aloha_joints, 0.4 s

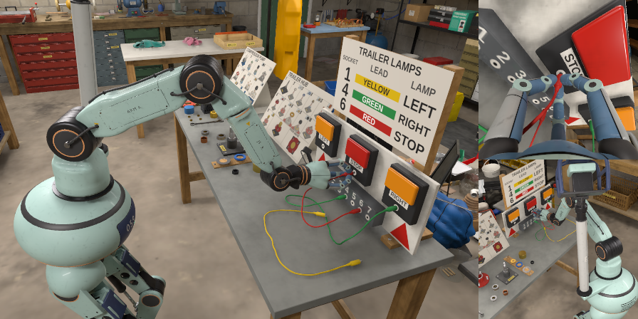R joints -1 53 91 -25 -53 72, 752 96 958, 92 35 -18, 39 -78 49, 6, tips 0 -11 146, 10 6 145, -9 6 146. Torso joints 288. Base. Camera 430 -835 1545, -2 87 -50, 100 2 1
[-0.016, 0.928, 1.591, -0.430, -0.926, 1.255, 0.05, 0.000, -0.011, 0.146, 0.010, 0.006, 0.145, -0.009, 0.006, 0.146, 0.288, 0.000, 0.000, 0.000]

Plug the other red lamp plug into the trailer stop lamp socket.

[-0.023, 0.943, 1.546, -0.431, -0.896, 1.266, 0.12, 0.000, 0.011, 0.131, -0.017, -0.010, 0.123, 0.017, -0.010, 0.125, 0.288, 0.000, 0.000, 0.000]
